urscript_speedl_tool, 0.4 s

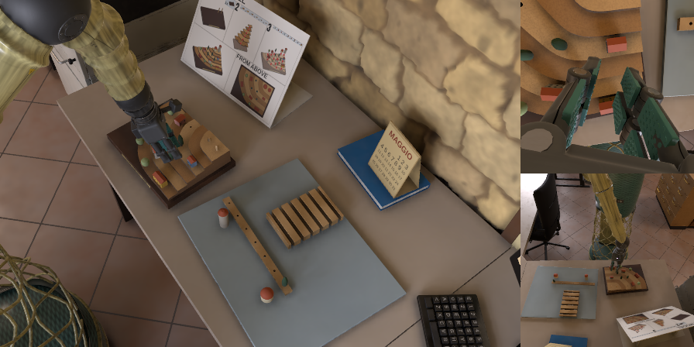R -240 1087 869, 24 97 5, 21 0 -98, 27. Base. Camera 1217, 0 81 59, 100 0 0

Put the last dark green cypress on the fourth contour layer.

speedl(in_tool([0.117, 0.202, 0.030, -0.03, 0.01, 0.11]), a=5)
rq_move(195)
set_base([0.000, 0.000, 0.000])
